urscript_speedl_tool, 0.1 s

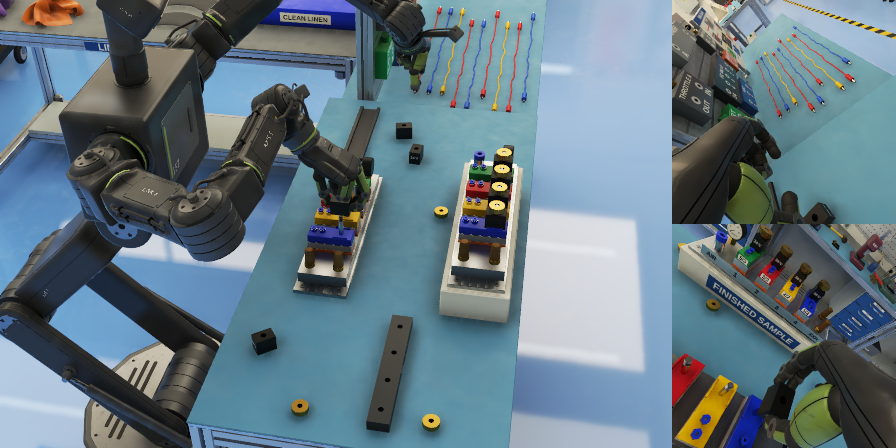R -22 980 1316, 0 100 1, 98 0 -22, 31, tips 16 24 124, 24 70 125, 6 70 125, -11 43 56, -22 42 51. L 152 991 1763, 1 100 3, -24 3 -97, 24, tips 17 -20 106, 16 -74 107, 7 -44 74, -10 -40 66, -21 -39 60. Base. Camera 1122, -2 62 79, 100 3 0

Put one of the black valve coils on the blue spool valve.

speedl(in_tool([-0.005, -0.007, 0.006, 0.00, -0.01, -0.05]), a=5) # right
rq_move(211) # right
set_thumb([0.000, 0.000, 0.000]) # right
set_index([0.000, 0.000, 0.000]) # right
set_middle([0.000, 0.000, 0.000]) # right
set_ring([0.000, 0.000, 0.000]) # right
set_little([0.000, 0.000, 0.000]) # right
speedl(in_tool([0.000, 0.000, 0.000, 0.00, 0.00, 0.00]), a=5) # left
rq_move(191) # left
set_thumb([0.000, 0.000, 0.000]) # left
set_index([0.000, 0.000, 0.000]) # left
set_middle([0.000, 0.000, 0.000]) # left
set_ring([0.000, 0.000, 0.000]) # left
set_little([0.000, 0.000, 0.000]) # left
set_base([0.000, 0.000, 0.00])
